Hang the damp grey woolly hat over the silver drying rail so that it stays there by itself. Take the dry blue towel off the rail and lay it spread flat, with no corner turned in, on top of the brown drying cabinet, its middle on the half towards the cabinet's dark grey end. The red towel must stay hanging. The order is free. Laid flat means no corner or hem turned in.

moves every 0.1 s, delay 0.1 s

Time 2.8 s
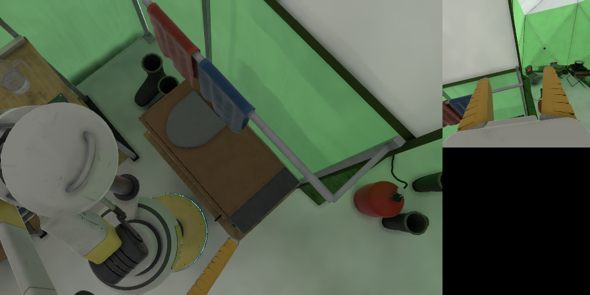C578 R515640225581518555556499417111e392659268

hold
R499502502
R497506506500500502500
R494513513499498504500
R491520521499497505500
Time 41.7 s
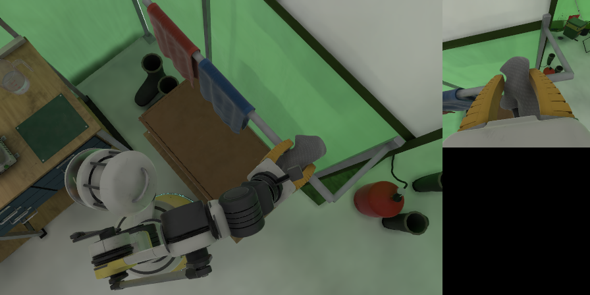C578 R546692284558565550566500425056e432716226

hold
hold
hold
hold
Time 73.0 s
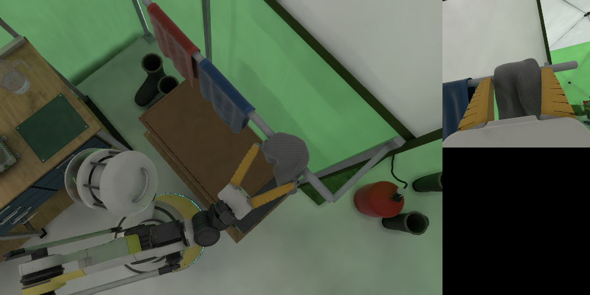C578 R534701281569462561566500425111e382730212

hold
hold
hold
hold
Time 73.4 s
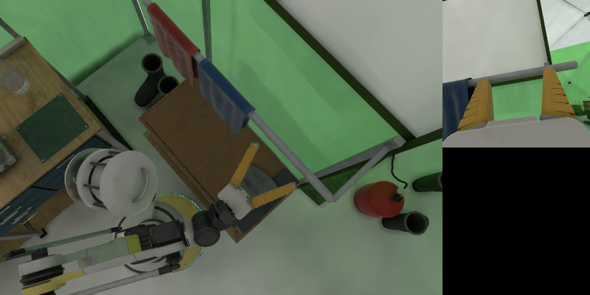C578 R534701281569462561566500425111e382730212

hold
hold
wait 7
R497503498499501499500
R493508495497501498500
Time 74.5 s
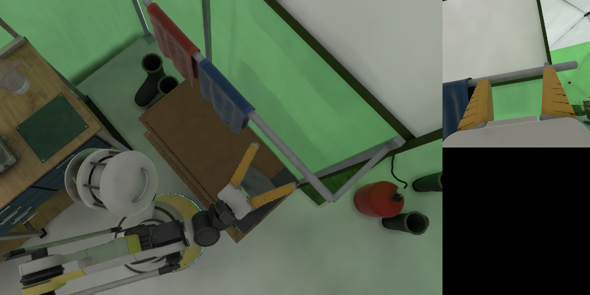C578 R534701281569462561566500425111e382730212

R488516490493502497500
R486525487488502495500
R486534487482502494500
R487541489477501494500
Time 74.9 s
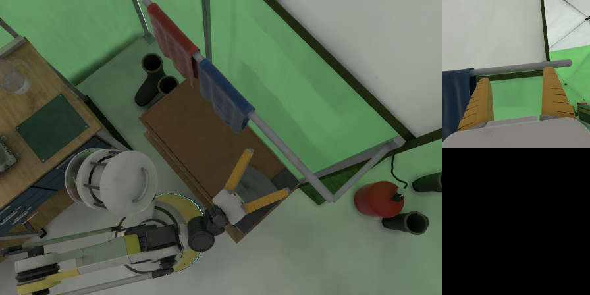C578 R530707278569464563564489424111e376734214

R490547492473499496500
R493551495471497498500
R496553496469495501500
R496553496468494504500
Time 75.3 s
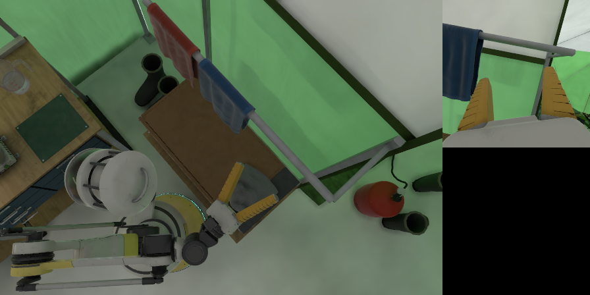C578 R526725274566484573563459434111e371737223

R495552496468492508500
R495552496468490510500
R495553495468488512500
R495552494469486513500
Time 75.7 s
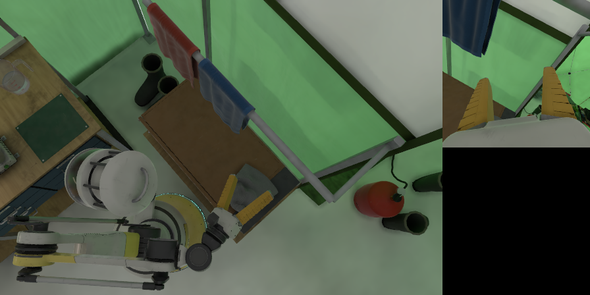C578 R523747272558522579572442463111e375734229

R494551494470485513500
R495549495471485512500
R494549495471485512500
R494547494472485511500
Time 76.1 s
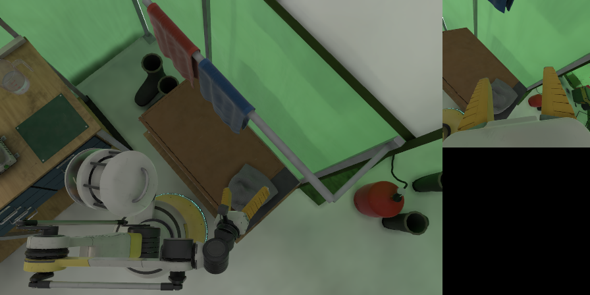C578 R521768270536561570585447503111e387726226

R494547494471484511500
R494547494471484510500
R495547494470485508500
R494545494470485506500
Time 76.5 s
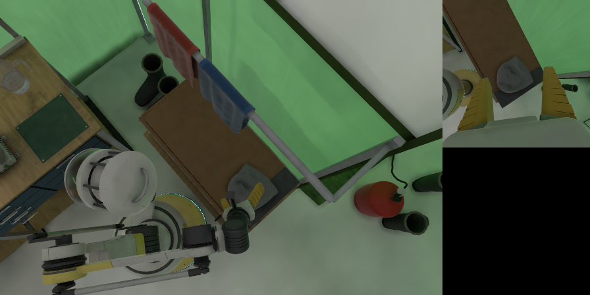C578 R519788268511588545586469539111e402720220

R495540494473487504500
R497534495477489502500
R498524496483492501500
R498515498489495500500
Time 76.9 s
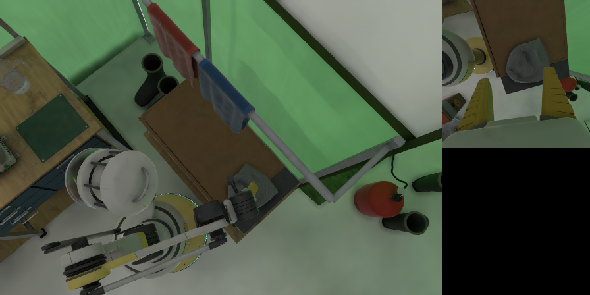C578 R517805266501599511578493562111e416717219

R499507499495498500500
R499502499
hold
hold
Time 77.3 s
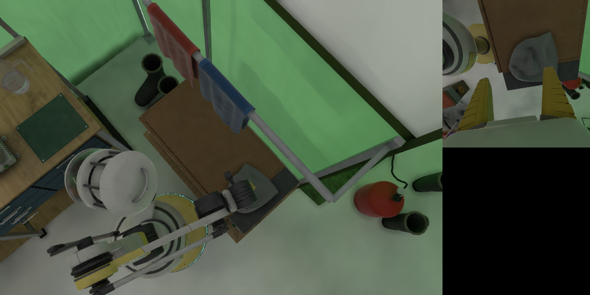C578 R517809265500600500575500566111e419716220

R501502503500497500464
R502506507500494501500
R504511514500489501500
R506514519500484500500
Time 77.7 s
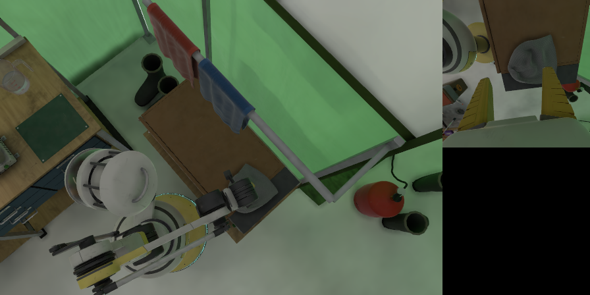C578 R517811267500600500571500570099e421716221

R509518526500478500500
R510522530500475500500
R511524533501473500500
R510524533501473500500
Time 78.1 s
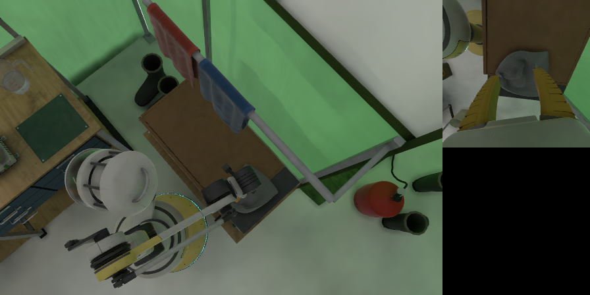C578 R521819278500600499546501589075e431716225

R510523530501475500500
R510523528501478500500
R509521524501481500500
R507520521501483500500
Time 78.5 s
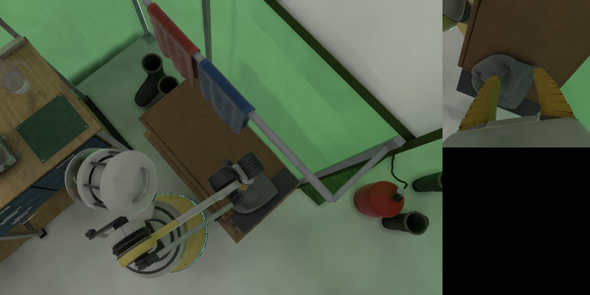C578 R525829290500600500513500599075e443717234

R506518516500487500500
R505514512500490500500
R503510507500494500500
R502506504501496500500
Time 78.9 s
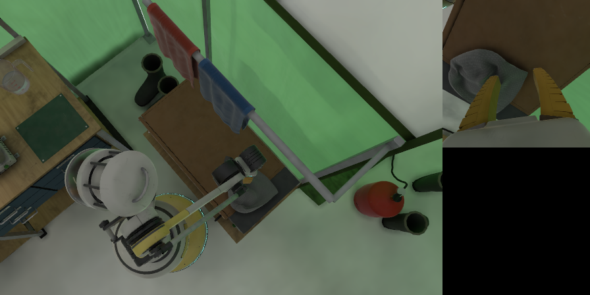C578 R527835296500600499495501600075e450719240

hold
hold
hold
R500500500
R500502500
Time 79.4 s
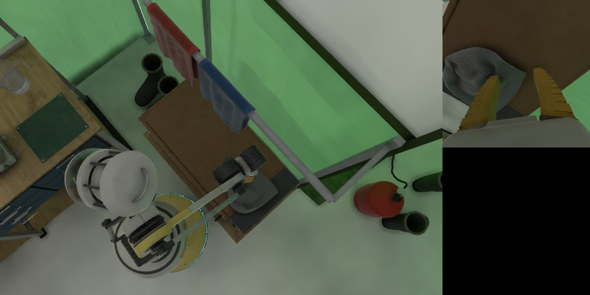C578 R527836297500600500493500600075e452720241

R500505500
R500506500
R500506500
R500506500
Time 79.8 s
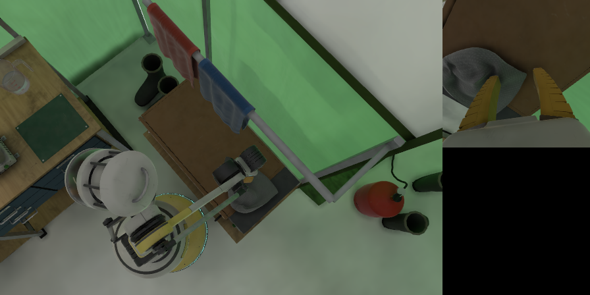C578 R527838297500600500493500600075e452720241

R500506500
R500506500
R500506500
R500506500
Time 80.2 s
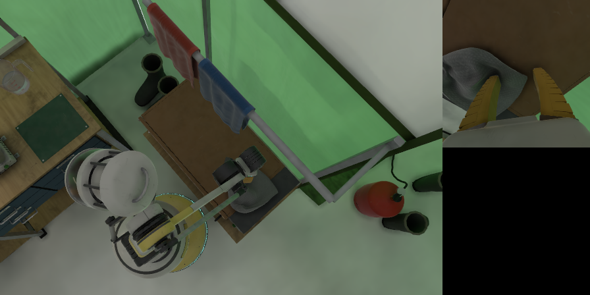C578 R527841297500600500493500600075e454720242

R500506500
R500500500
hold
hold
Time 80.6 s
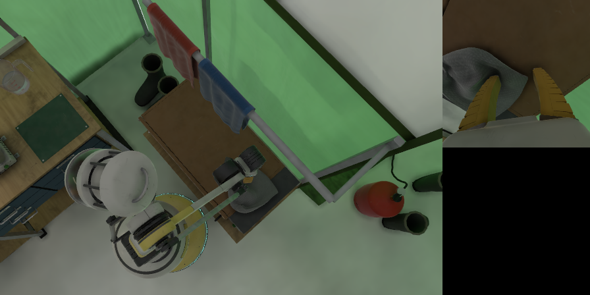C578 R527841297500600499493501600075e454721243

hold
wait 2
R500501500500500500460
R500501500500500500460
R500501501501500500460
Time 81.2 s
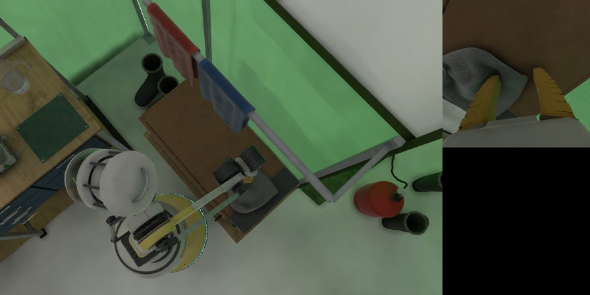C578 R527841297500600499493501600075e454721243

hold
R500501500
R500501500500500500460
R500502501500500500490
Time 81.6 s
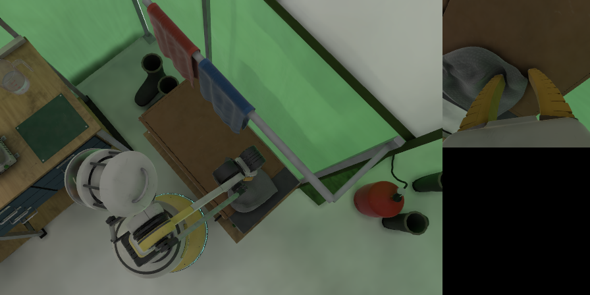C578 R527841297500600500493500600042e454720243

R500502501501500500490
R500502501501500500490
R500502500500500500490
R500502501500500500490
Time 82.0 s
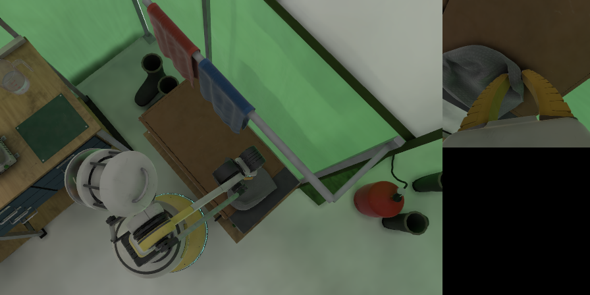C578 R527841297500600500493500600024e454721243

R500502501500500500491
R500502501501500500491
R500502501501500500491
R500502500500500500495
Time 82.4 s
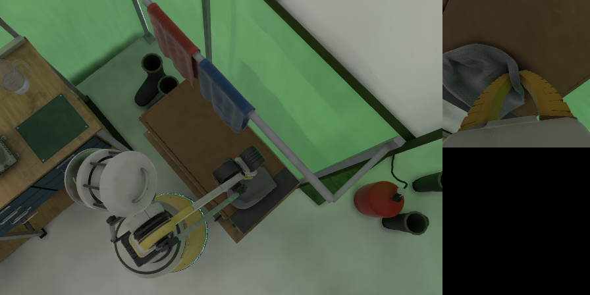C578 R527842297500600500493500600010e454721243

R500502500500500500495
R501502501500500500495
R500502500
R500503501
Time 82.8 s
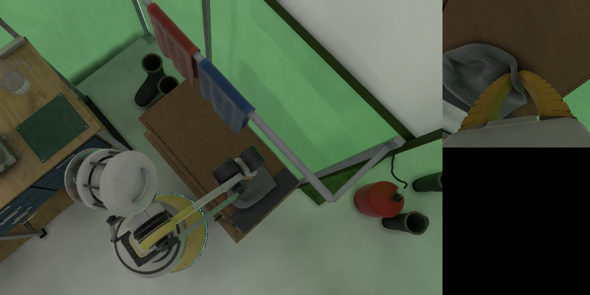C578 R527842297500600500493500600009e454721243

hold
hold
hold
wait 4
R500503500
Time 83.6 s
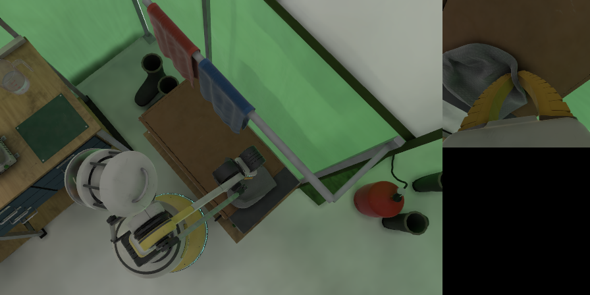C578 R527842297500600499493501600006e455721243

hold
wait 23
R500503501
hold
hold
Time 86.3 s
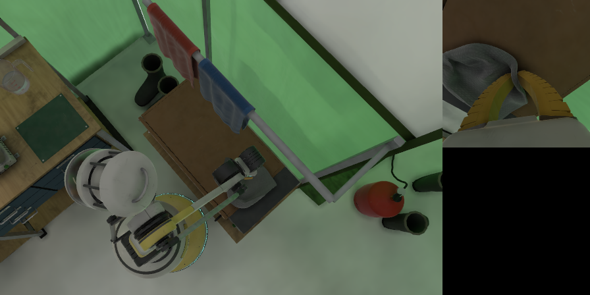C578 R527842297500600500493500600006e455721243

R500498499
R500494498501501501500
R500488496502503501500
R500480494503504500490
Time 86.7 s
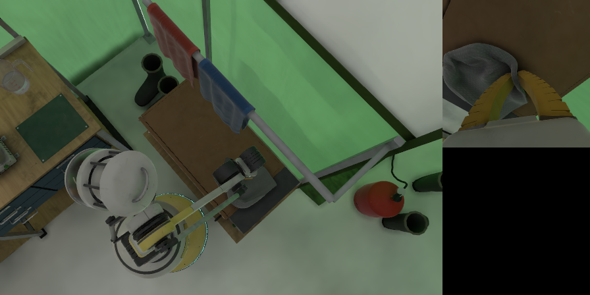C578 R527840296499600500494500600006e454720242

R499471491505505499500
R499466489506507499500
R499461487509511498500
R499459485511514498500
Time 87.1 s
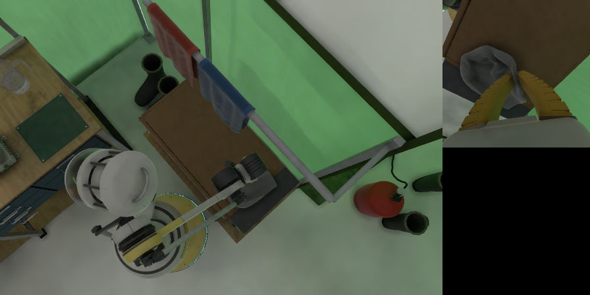C578 R527828293500600508502492600004e446718236

R498457483513517497500
R499456482515520496500
R498454482517521495500
R498453482517521495500
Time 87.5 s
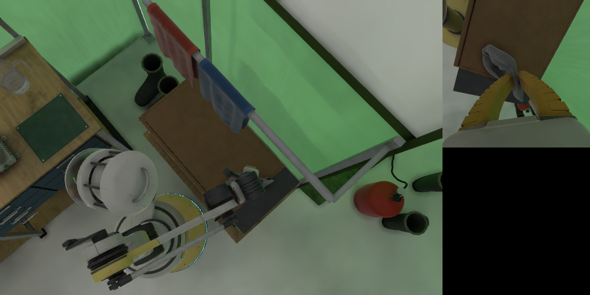C578 R526810286508596525525473593004e429716224

R499451485518519494500
R500451488519516492500
R500450491519513490500
R500448494519510488500
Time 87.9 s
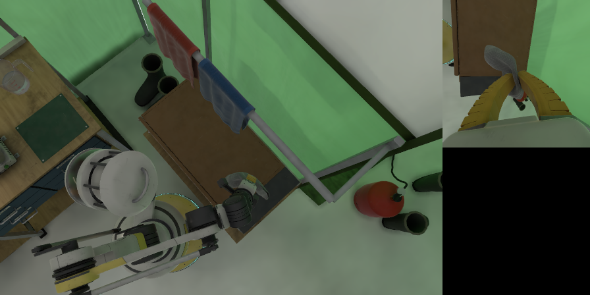C578 R526790280525586545543449575004e407719217

R500446495519509487500
R500446494518509486500
R500447494518510486500
R500447495517510486500
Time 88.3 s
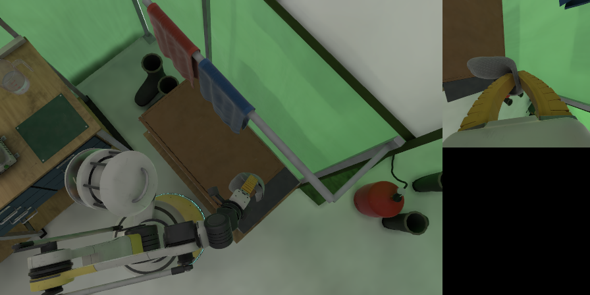C578 R526769277545567559540426554004e389726216

R500446495516510486500
R500447495515509486500
R500453495514509488500
R500460495512508490500
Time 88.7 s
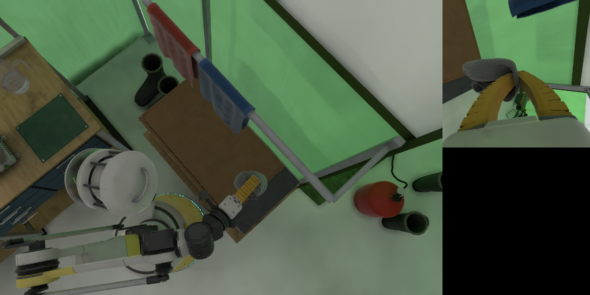C578 R526747275563544564530410532004e377733217

R500471496509506493500
R500481498506503495500
R500490499
hold
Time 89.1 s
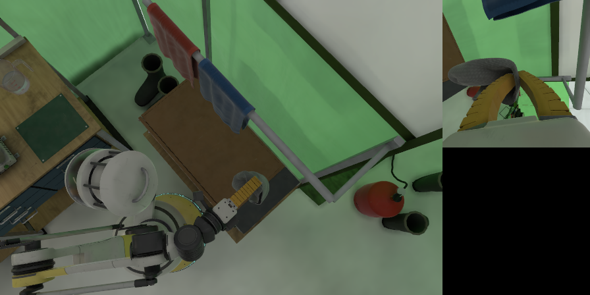C578 R525736274571532563524405521004e372737216

hold
hold
hold
hold
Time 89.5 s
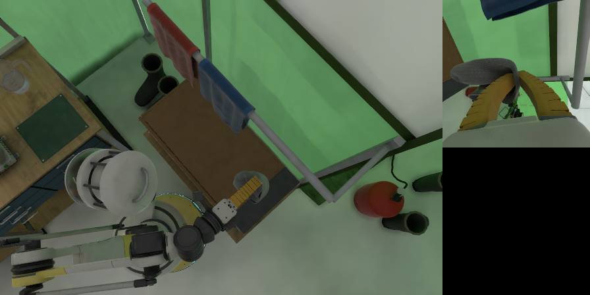C578 R525736274571531563524405520004e372737216

hold
hold
hold
hold
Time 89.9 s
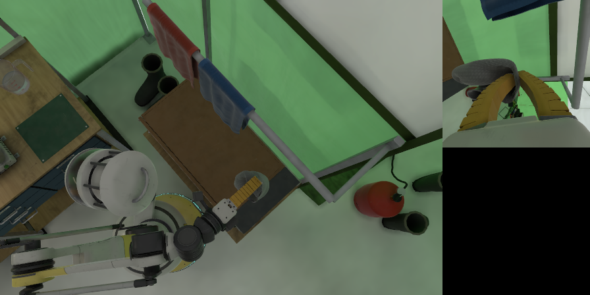C578 R526736274571531563524405520004e372737216

hold
hold
hold
hold
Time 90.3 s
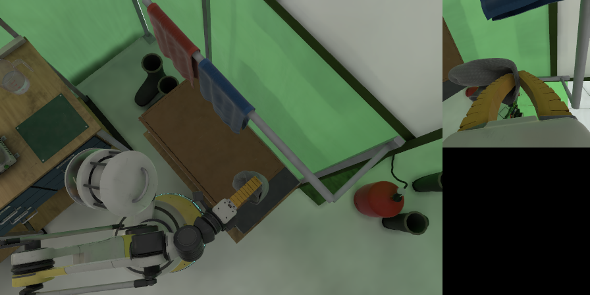C578 R526736274571531563524405520004e372737216

hold
hold
hold
hold
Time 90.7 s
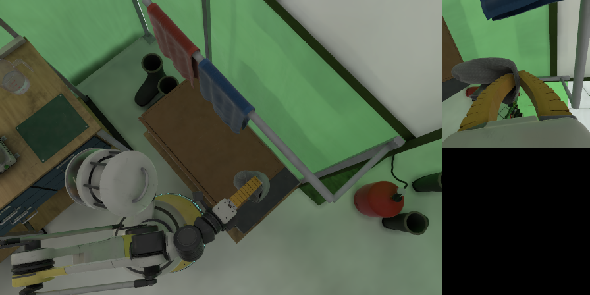C578 R526736274571531563524405520004e372737216

hold
hold
hold
hold
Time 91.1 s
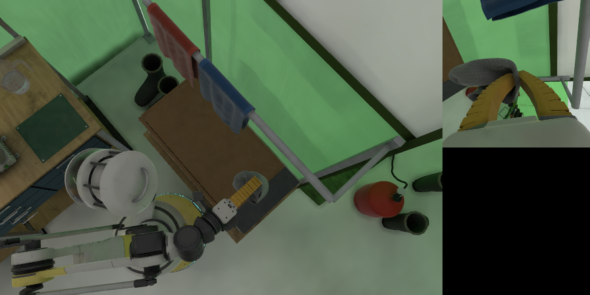C578 R526736274571531563524405520004e372737216

hold
hold
hold
hold
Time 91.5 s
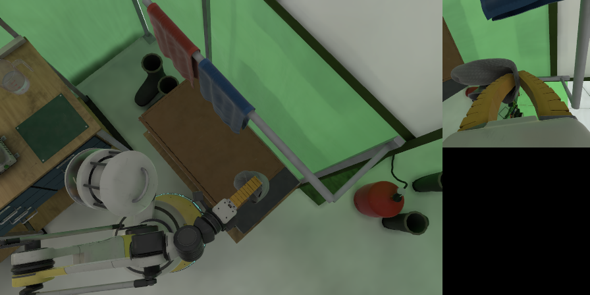C578 R526736274571531563524405520004e372737216

hold
hold
hold
hold
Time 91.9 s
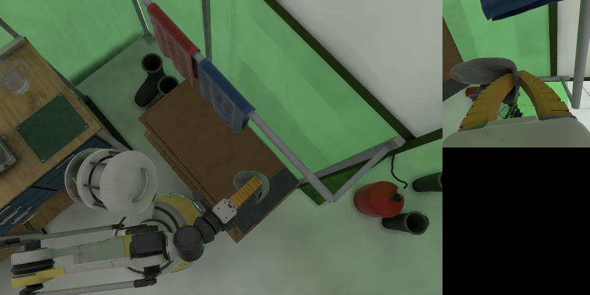C578 R526736274571531563524405520004e372737216

hold
hold
hold
hold
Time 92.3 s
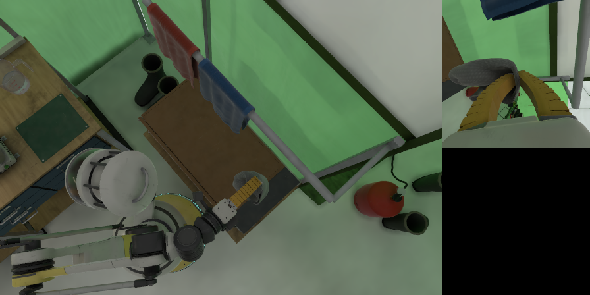C578 R526736274571531563524405520004e372737216

hold
hold
hold
hold
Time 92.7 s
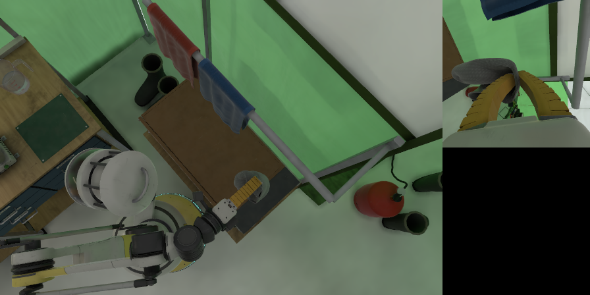C578 R526736274571531563524405520004e372737216

hold
hold
hold
hold
